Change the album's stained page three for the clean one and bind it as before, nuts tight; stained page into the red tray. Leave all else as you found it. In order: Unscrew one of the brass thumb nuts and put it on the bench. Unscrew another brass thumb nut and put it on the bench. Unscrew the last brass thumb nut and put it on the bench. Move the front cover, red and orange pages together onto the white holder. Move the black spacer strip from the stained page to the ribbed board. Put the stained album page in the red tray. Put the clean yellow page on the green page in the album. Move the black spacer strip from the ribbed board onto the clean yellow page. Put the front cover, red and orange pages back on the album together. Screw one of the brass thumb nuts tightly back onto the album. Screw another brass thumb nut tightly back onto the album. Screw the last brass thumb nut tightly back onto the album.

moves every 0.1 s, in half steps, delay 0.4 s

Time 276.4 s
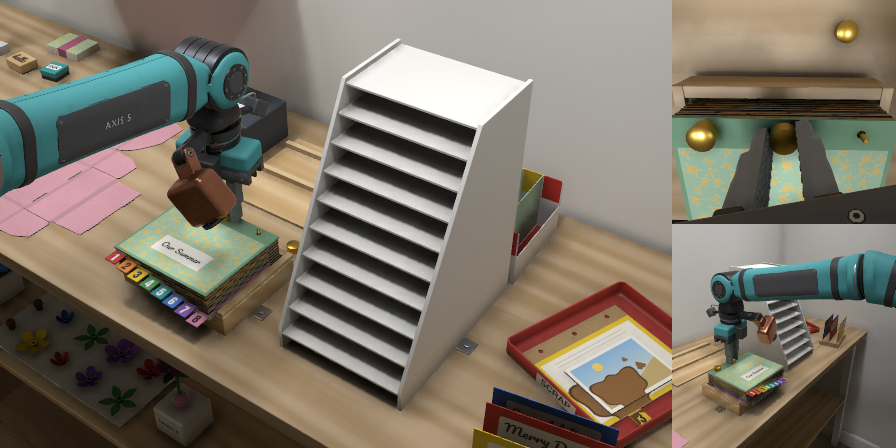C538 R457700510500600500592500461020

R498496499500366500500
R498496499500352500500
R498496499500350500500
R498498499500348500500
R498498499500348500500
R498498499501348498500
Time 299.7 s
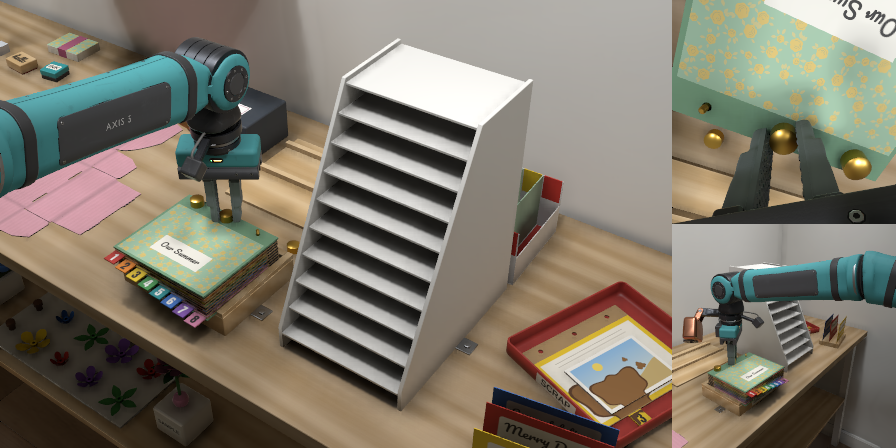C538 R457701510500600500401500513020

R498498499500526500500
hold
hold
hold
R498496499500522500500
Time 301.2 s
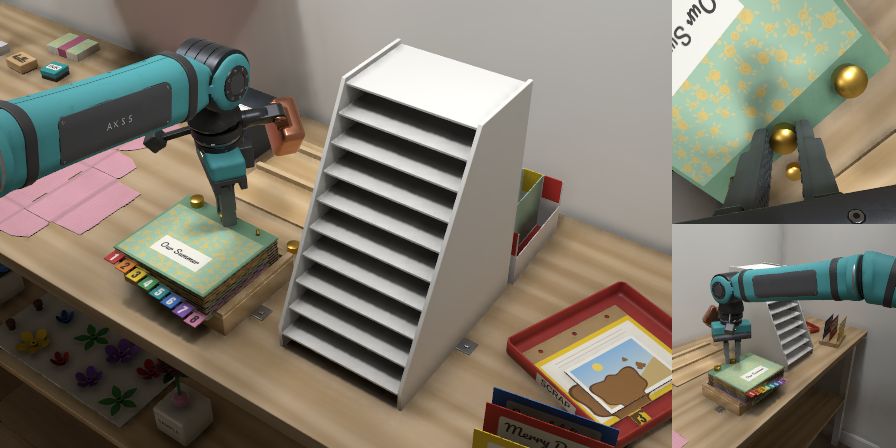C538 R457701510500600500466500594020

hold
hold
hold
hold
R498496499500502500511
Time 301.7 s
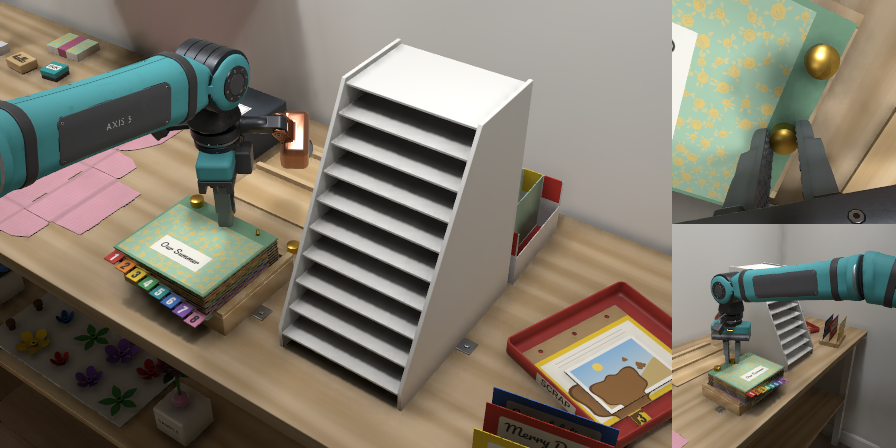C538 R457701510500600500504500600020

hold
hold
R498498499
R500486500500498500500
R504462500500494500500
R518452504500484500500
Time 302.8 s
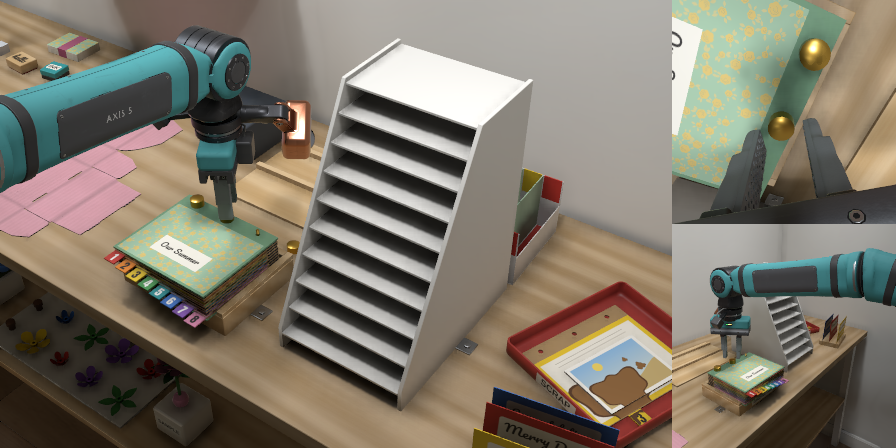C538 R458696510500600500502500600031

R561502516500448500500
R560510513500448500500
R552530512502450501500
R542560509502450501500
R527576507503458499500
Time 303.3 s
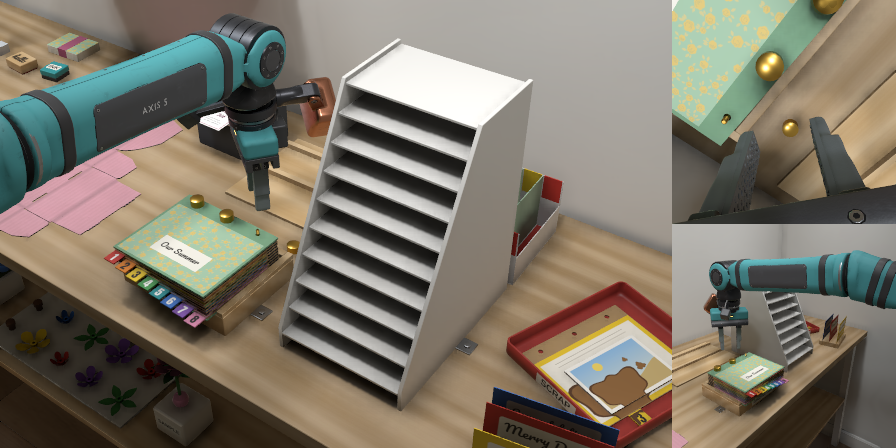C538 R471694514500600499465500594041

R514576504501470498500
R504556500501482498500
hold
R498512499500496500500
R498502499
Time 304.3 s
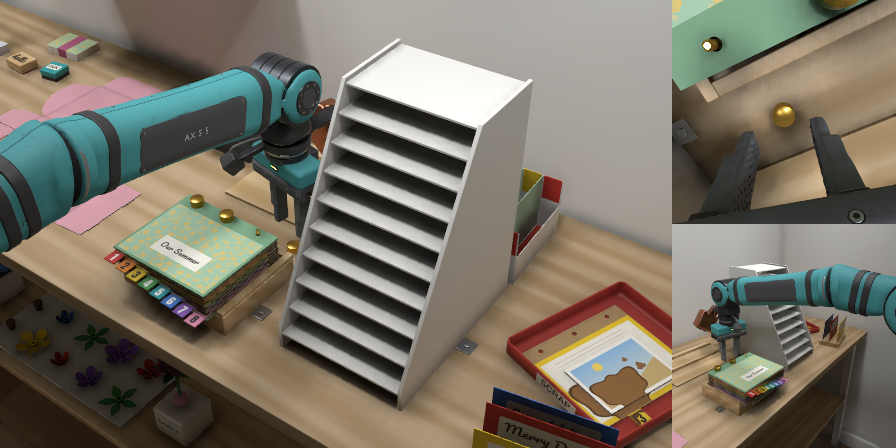C538 R480710516500600500434500575041

R499552497
R499546497
R499536497
R498520499
R498510499
hold
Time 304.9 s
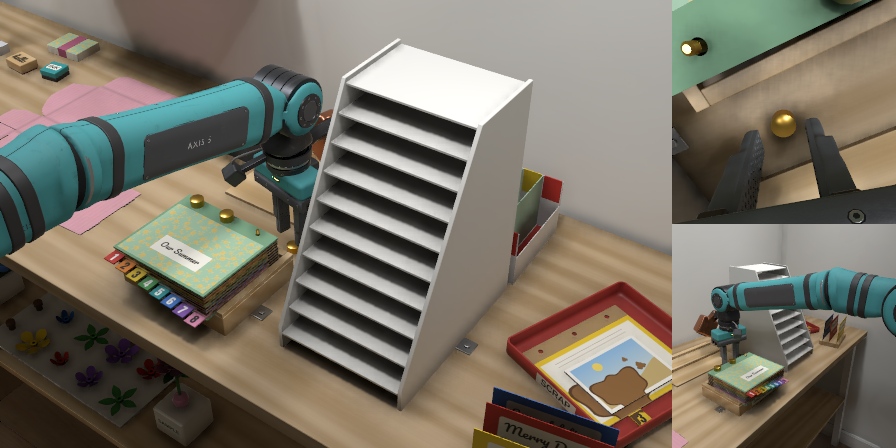C538 R480715516500600500434500575034

R498498499500500500467
hold
hold
hold
hold
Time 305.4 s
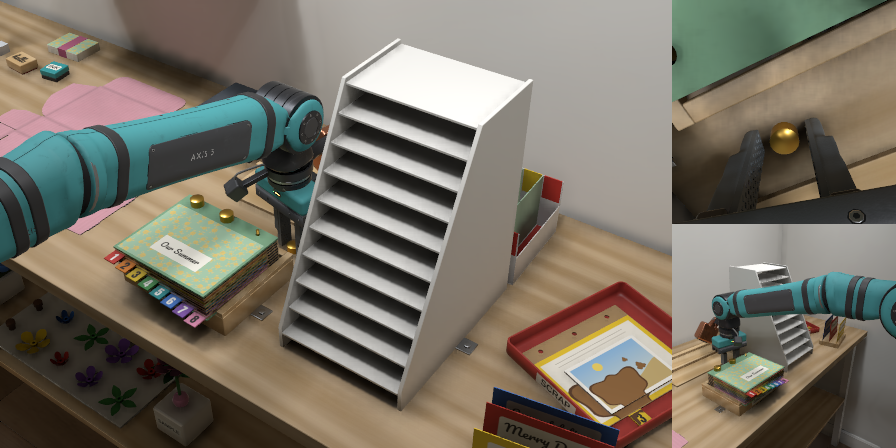C538 R480721516500600500434500575033

hold
R498478499501492498500
R498458499501482498500
R498428499500468500500
R496408498500458500500
R495398496500452500500
R491400490500448500500
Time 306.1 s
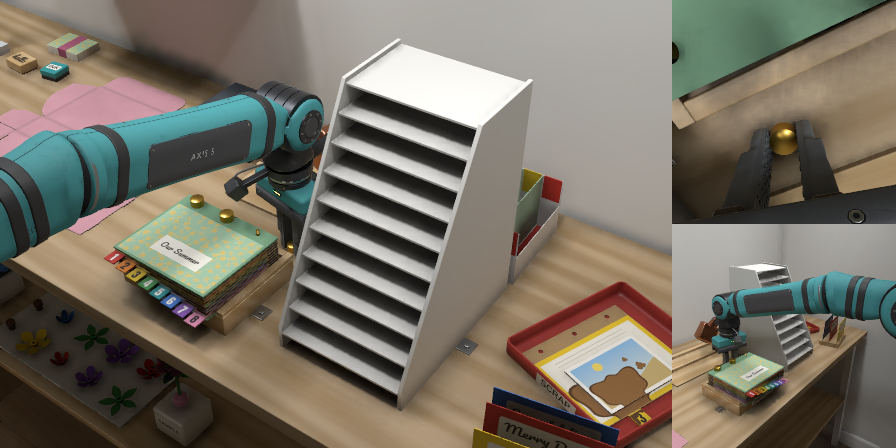C538 R480720516500600500433500574020

R483416479500448500500
R473434467500448500500
R462460451500450500500
R457478442500452500500
R462490446500462500500
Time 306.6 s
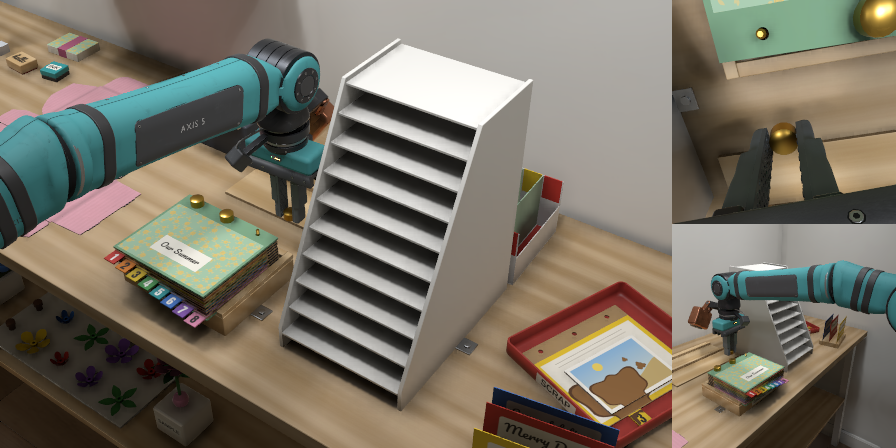C538 R479703515500600500414500551020

R470496459500472500500
R482498477
R490498489
hold
hold
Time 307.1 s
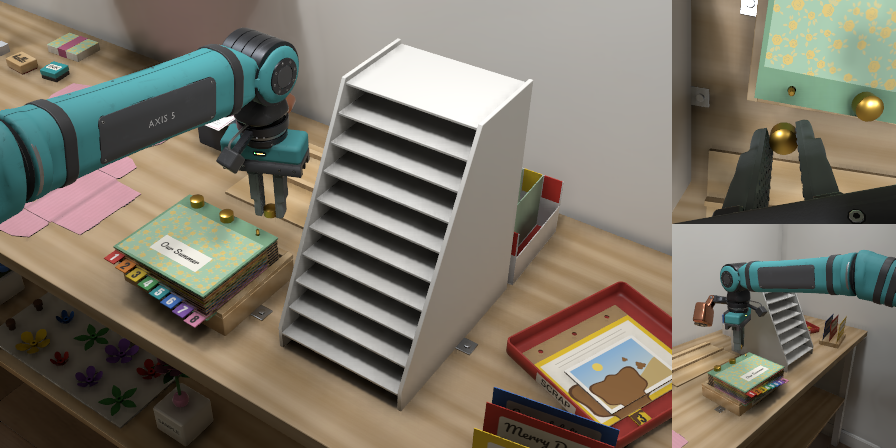C538 R473696506501600500402500521020

hold
R489502486
R480506476500498500500
R481514474
R486516483500506500500
R494514493500546500500
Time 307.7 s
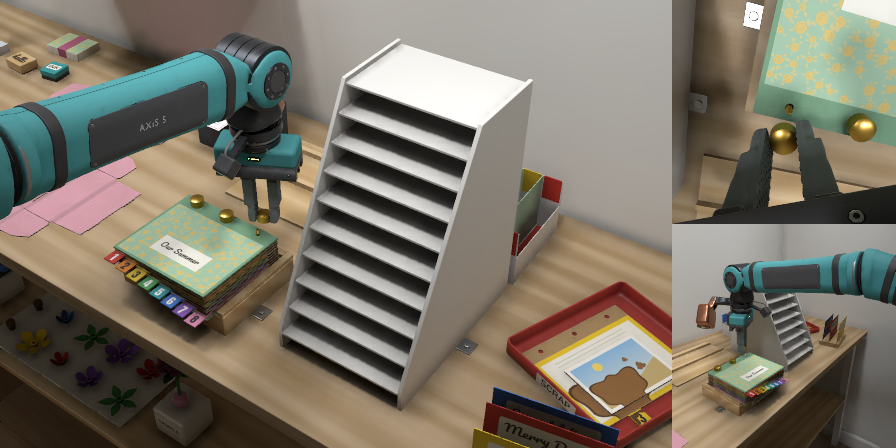C538 R471696504500600500401500517020

R497508497500592500500
R498502499500630500500
R499500497500646500500
R499500497500650500500
R498500499500644500500
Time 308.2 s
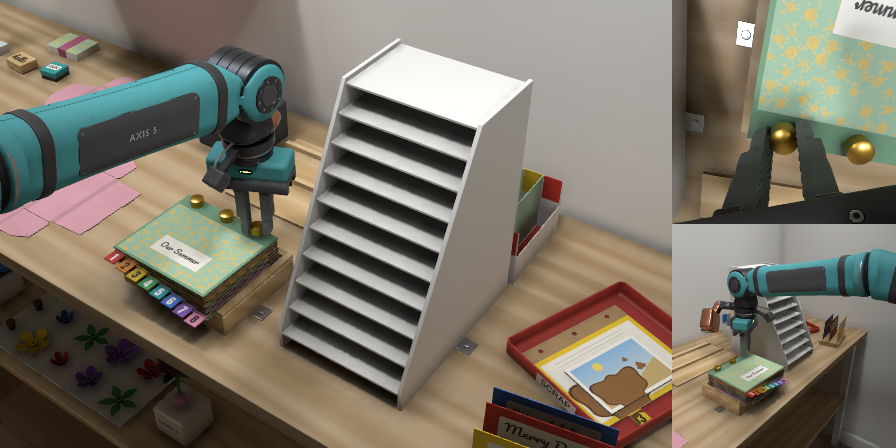C538 R469699501500600500406500534020

R498500499500606500500
hold
R498500499500524500500
hold
hold
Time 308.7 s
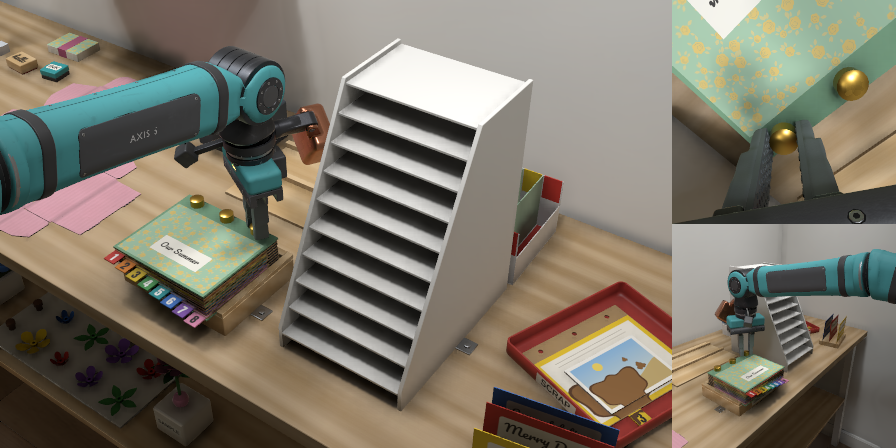C538 R469699500500600500474500597020

hold
R498500499500452500510
R498498499500406500506
R498498499500366500500
R498494499500352500500
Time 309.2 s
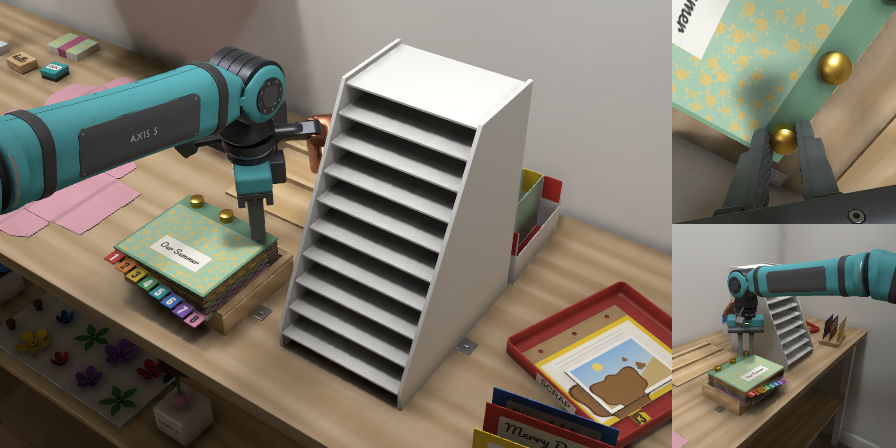C538 R469699500500600500485500599020

R498496499500350500500
R498496499500348500500
R498496499500348500500
R498496499502348501500
R498496499502348501500
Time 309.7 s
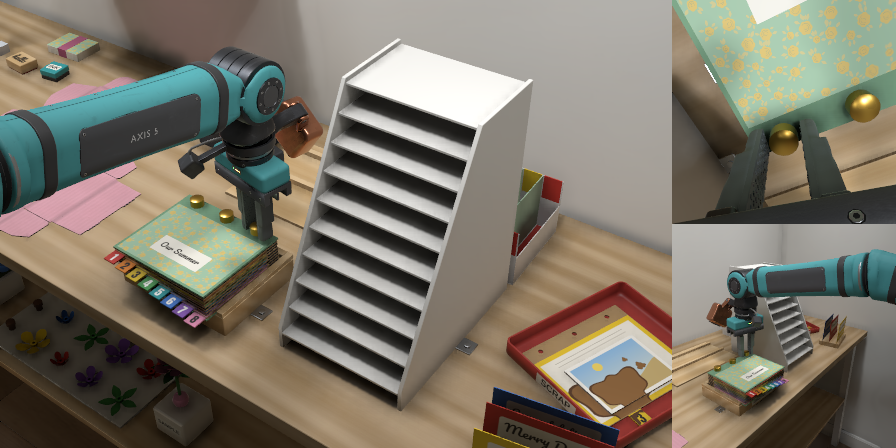C538 R469700501500600500426500567026

R499498497500348500500
R499498497500348500500
R498498499500348500500
R498496499499348502500
R498496499500364500500
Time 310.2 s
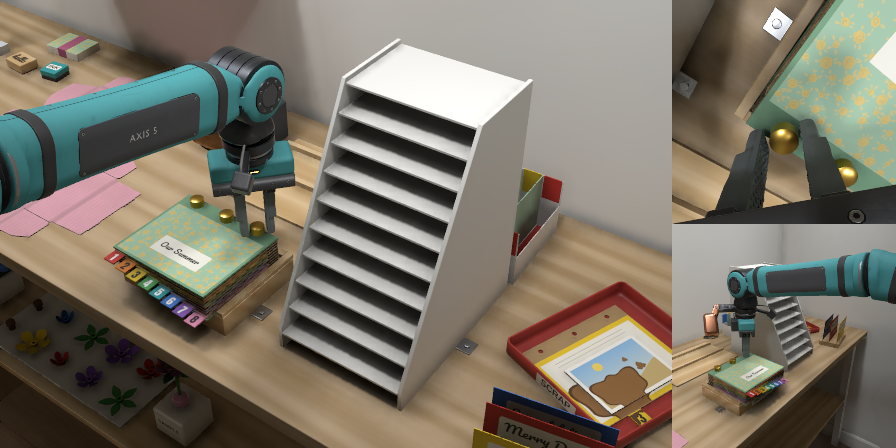C538 R469699501500600500408500460026

R498496499500440500500
R498496499500532500474
R498496499500606500500
R498498499500640500500
R498498499500650500500
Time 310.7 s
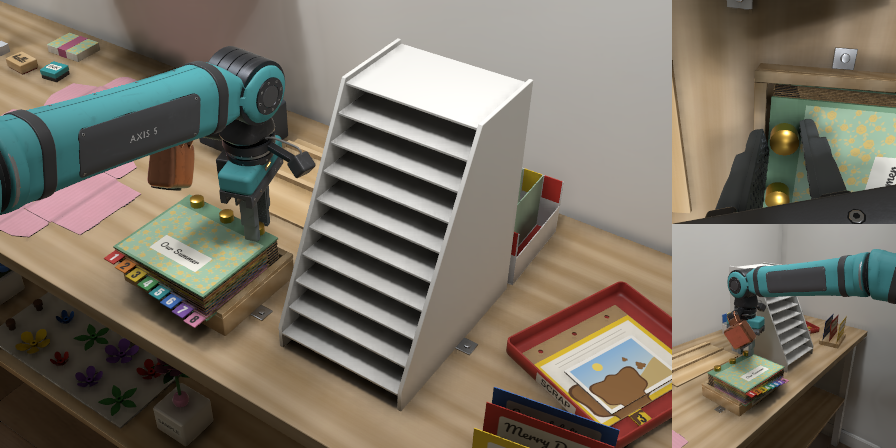C538 R469699501500600500475500403026

R498498499500652500500
R498498499500652500500
R498498499500652500500
R498498499500652500500
R498498499500652500500
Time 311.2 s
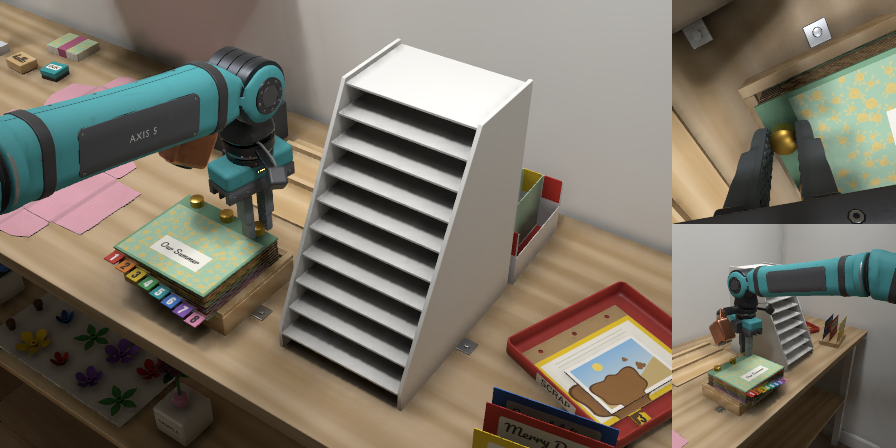C538 R469699500500600500413500451019

R498498499500652500500
R498498499500652500500
R498498499500652500500
R498498499500638500500
R498498499500560500500
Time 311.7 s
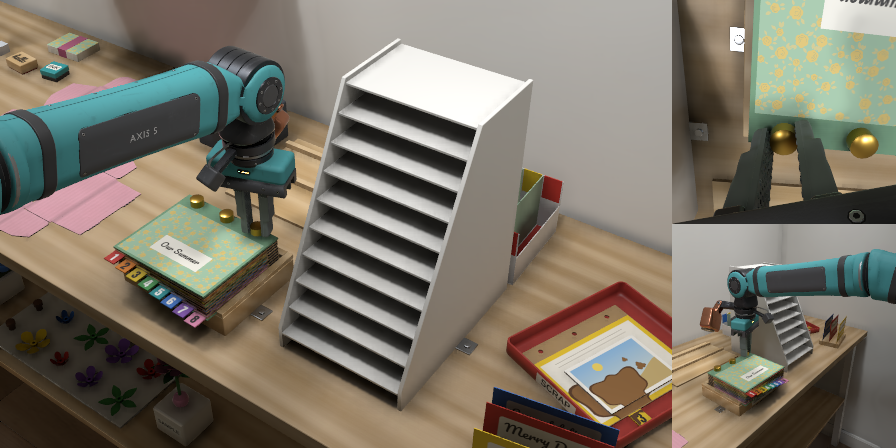C538 R469699500500600500409500541019

R498498499500468500510
R498498499500394500507
R498498499500360500500
R498496499500350500500
R498496499500348500500
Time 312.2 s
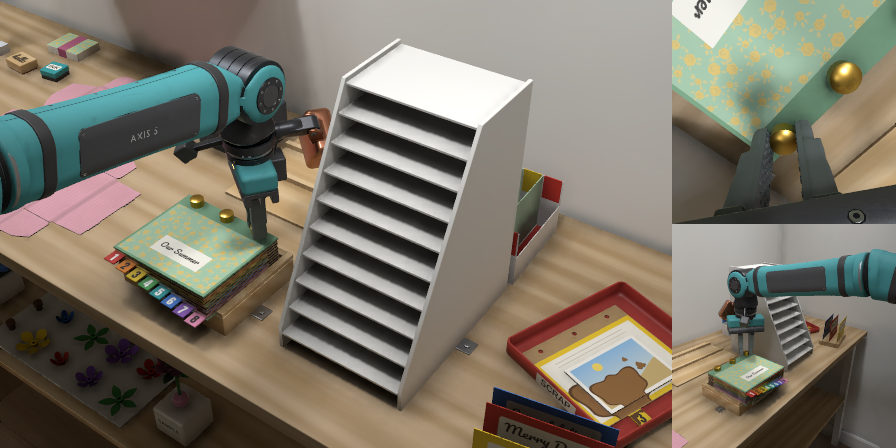C538 R469699501500600500464500593020

R498496499502348501500
R498498499502348501500
R499498497502348501500
R499498497500348500500
R498496499500348500500
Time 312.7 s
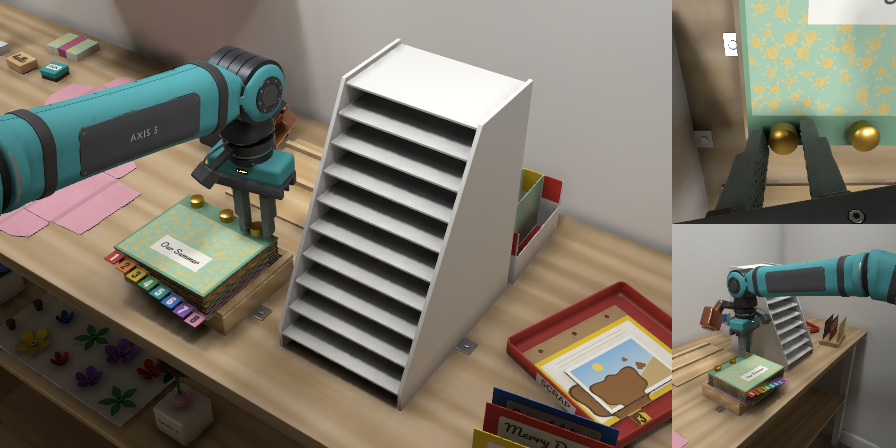C538 R469699501500600500405500531026

R498496499500348500500
R498496499500348500500
R498498499500364500500
R498498499500440500500
R498498499500532500474
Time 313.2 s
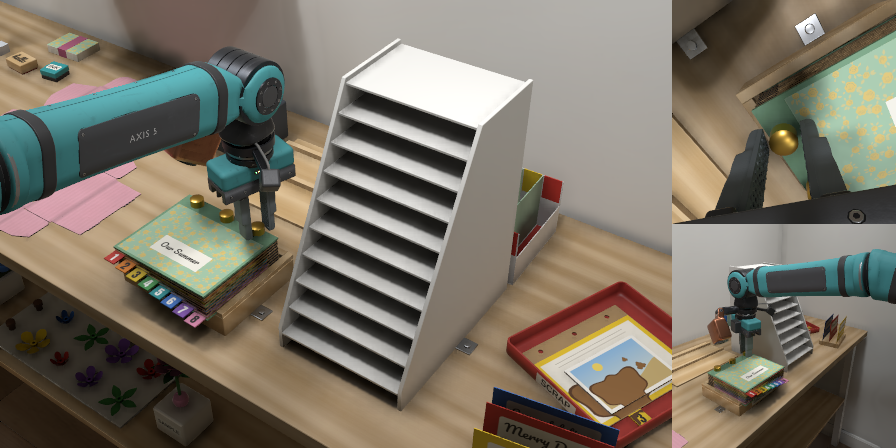C538 R469699501500600500425500433026

R498498499500606500500
R498498499500640500500
R498496499500650500500
R498496499500652500500
R498496499500652500500
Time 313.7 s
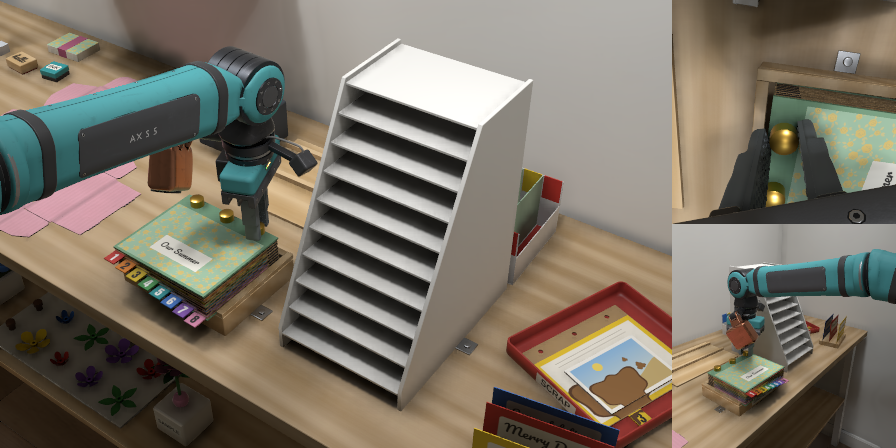C538 R469699501500600500466500406020

R498498499500652500500
R498496499500652500500
R498496499500652500500
R498496499500652500500
R498498499500652500500
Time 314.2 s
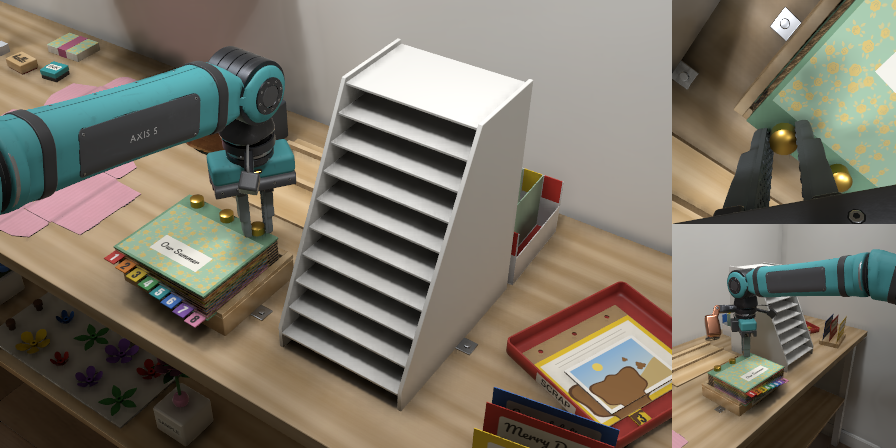C538 R469699501500600500402500480019

R498496499500652500500
R498496499500644500500
R498496499500606500500
hold
hold
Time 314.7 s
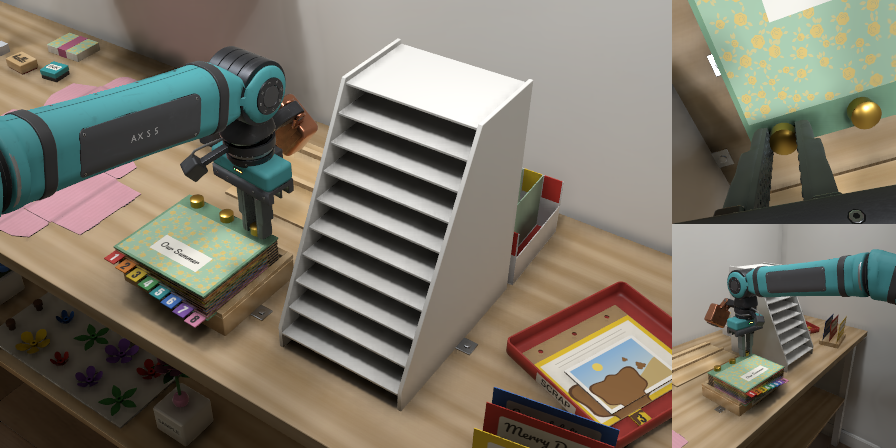C538 R469700501500600500433500575019

R498496499500506500500
hold
hold
hold
hold
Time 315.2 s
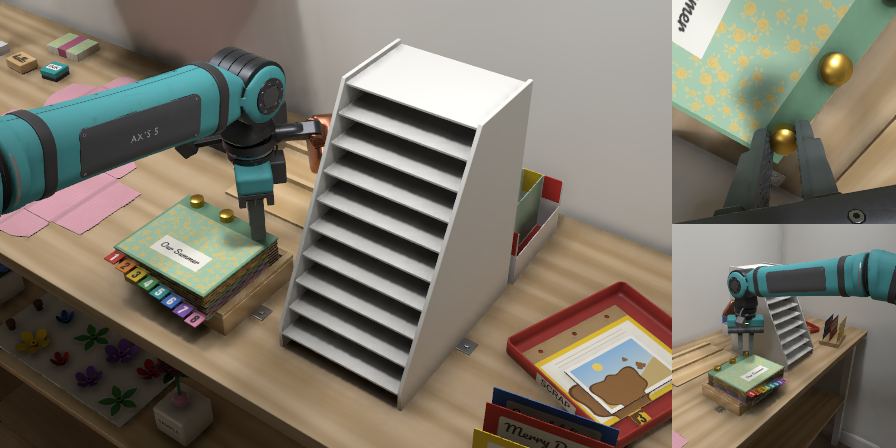C538 R469700501500600500484500599019

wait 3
R496494498500454500510
R496494498500408500507
R496496498501366498500
R498498499501352498500
R498498499500348500500
R498498499500348500500
R498498499500348500500
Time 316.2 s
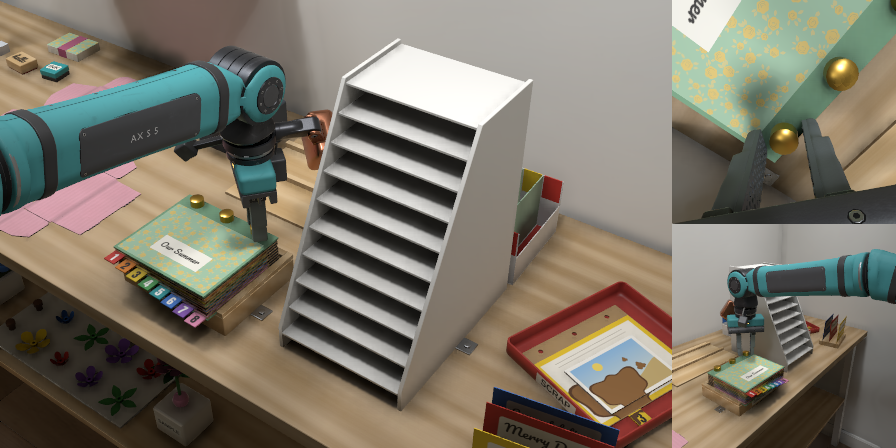C538 R468699501500600500459500591026

R499498497500348500500
R499496497500348500500
R499496497500348500500
R498496499499348502500
R498498499499348502500
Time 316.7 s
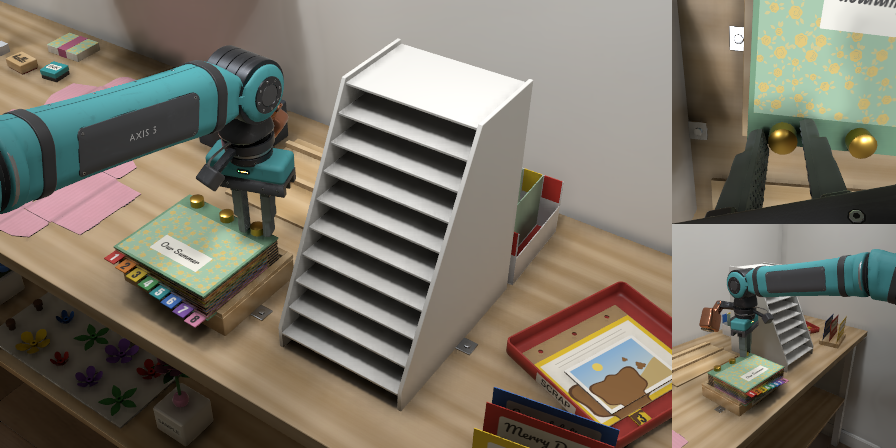C538 R468699501500600500401500510026

R498498499499348502500
R498498499500364500500
R498496499500442500500
R498496499500532500474
R498498499500606500500
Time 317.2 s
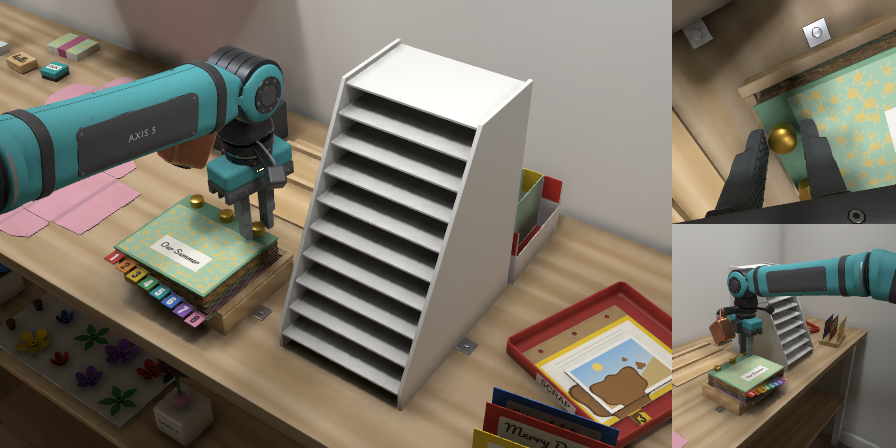C538 R468699500500600500433500426026

R498498499500640500500
R498498499500650500500
R498498499500652500500
R498498499500652500500
R498498499500652500500
